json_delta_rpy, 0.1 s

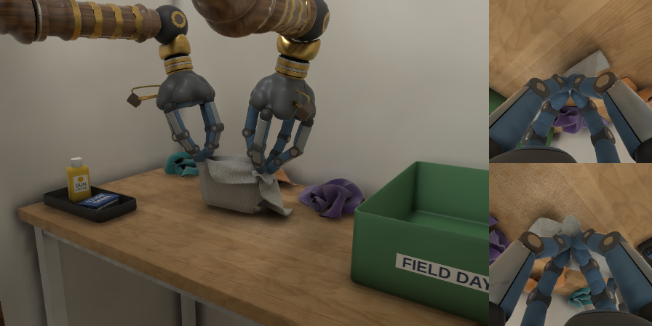R 520 -108 137, 0 26 -97, -1 97 26, 4, tips 0 -12 178, 15 2 179, 5 12 178, -15 0 179. L 519 59 137, 0 -26 -97, 0 97 -26, 4, tips 0 7 177, 5 -6 178, -1 -17 172, -18 -4 178. Base. Camera -181 -481 339, 83 50 -25, 52 -86 0

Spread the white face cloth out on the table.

{"right": {"position": {"x": -7.5, "y": -0.2, "z": -6.0}, "grip": 0.00}, "left": {"position": {"x": -8.0, "y": 0.0, "z": -6.3}, "grip": 0.00}}
